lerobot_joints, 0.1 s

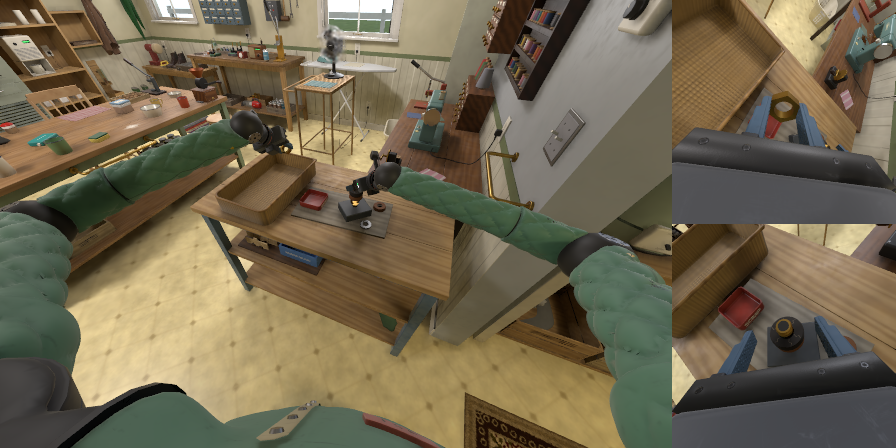R joints 65 34 -76 103 38 -53 -138, 875 20 967, 64 43 -64, 56 -83 0, 82. L joints 64 57 -62 107 -129 58 67, 901 307 1089, 73 -20 -65, 10 -91 39, 35. Torso joints 725. Base. Camera 145 13 1486, 70 9 -71, 13 -99 0
{"right_j1.pos": 64.9, "right_j2.pos": 33.7, "right_j3.pos": -75.9, "right_j4.pos": 103.4, "right_j5.pos": 38.1, "right_j6.pos": -53.1, "right_j7.pos": -138.0, "right_grip.pos": 74, "left_j1.pos": 64.3, "left_j2.pos": 56.8, "left_j3.pos": -61.5, "left_j4.pos": 107.4, "left_j5.pos": -128.9, "left_j6.pos": 57.8, "left_j7.pos": 67.5, "left_grip.pos": 32, "t1.pos": 725.4, "forward.pos": 0.0, "left.pos": 0.0, "turn_left.pos": 0.0}

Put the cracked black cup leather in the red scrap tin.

{"right_j1.pos": 64.1, "right_j2.pos": 32.7, "right_j3.pos": -76.4, "right_j4.pos": 101.5, "right_j5.pos": 37.2, "right_j6.pos": -51.8, "right_j7.pos": -138.1, "right_grip.pos": 68, "left_j1.pos": 64.3, "left_j2.pos": 56.8, "left_j3.pos": -61.5, "left_j4.pos": 107.4, "left_j5.pos": -128.9, "left_j6.pos": 57.7, "left_j7.pos": 67.5, "left_grip.pos": 0, "t1.pos": 725.5, "forward.pos": 0.0, "left.pos": 0.0, "turn_left.pos": 0.0}
